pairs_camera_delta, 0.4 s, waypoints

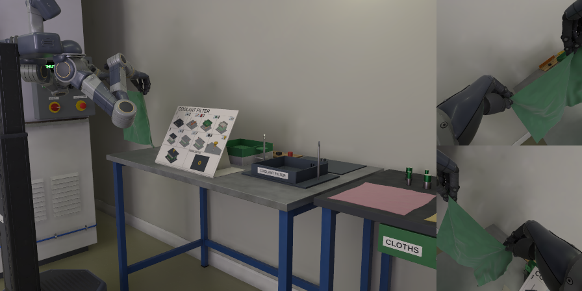R -383 -266 1998, 14 82 55, 47 -55 70, 0, tips 14 51 123, 22 55 127, 2 52 128, -13 47 122, -28 49 109. L -529 -285 2149, 41 86 30, -76 51 -40, 0, tips 15 -53 122, 24 -57 127, 4 -47 125, -12 -47 122, -27 -49 109. Base. Camera 1270, -1 -99 -17

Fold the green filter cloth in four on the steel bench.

R: position x=-8 y=-3 z=-8 rotation rx=+0.4 ry=+0.3 rz=-0.2 thumb thumb_x=+9 thumb_y=+41 thumb_z=-27 index index_x=-3 index_y=-28 index_z=-13 middle middle_x=+3 middle_y=-18 middle_z=-10 ring ring_x=+0 ring_y=+0 ring_z=+0 little little_x=+0 little_y=+0 little_z=+0 | L: position x=-8 y=-3 z=-8 rotation rx=+0.0 ry=+0.4 rz=-0.5 grip=+1 thumb thumb_x=+7 thumb_y=-38 thumb_z=-26 index index_x=-6 index_y=+33 index_z=-16 middle middle_x=+2 middle_y=+13 middle_z=-8 ring ring_x=+0 ring_y=+1 ring_z=+0 little little_x=+0 little_y=-1 little_z=+0 | base forward=-84 left=+0 turn_left=+0.2
